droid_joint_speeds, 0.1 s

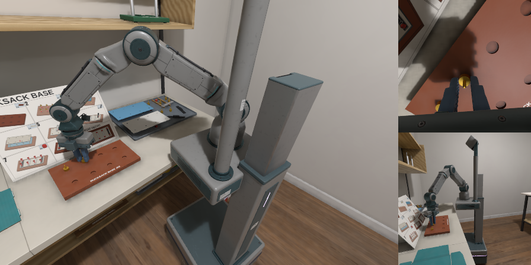R joints -63 52 -1 83 2 45 96, 336 532 43, 0 1 -100, -57 -82 0, 18. Torso joints 552. Base. Camera -375 513 593, 64 -53 -56, -59 -80 8

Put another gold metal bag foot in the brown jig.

[0.10, -0.26, 0.00, 0.20, 0.00, 0.06, -0.11, 0.84, -0.001, 0.000, 0.000, 0.00]
